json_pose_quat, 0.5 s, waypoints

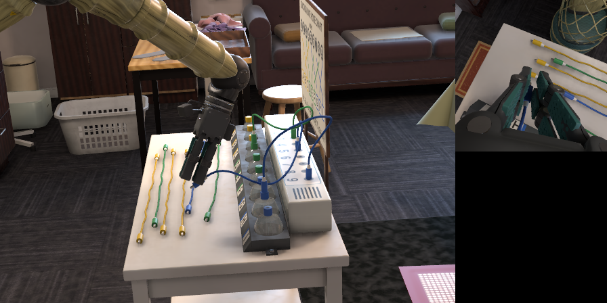R 709 -369 933, -46 -11 -88, 13 97 -20, 12. Base. Camera 303 -1841 1515, 30 90 -33, 94 -33 -6
{"arm": {"position": [0.709, -0.369, 0.933], "rotation": [0.233, -0.088, -0.965, 0.081], "gripper": 0.012}, "base": [0.000, 0.000, 0.000]}

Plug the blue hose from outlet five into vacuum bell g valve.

{"arm": {"position": [0.732, -0.357, 0.978], "rotation": [0.076, -0.202, -0.971, 0.104], "gripper": 0.006}}
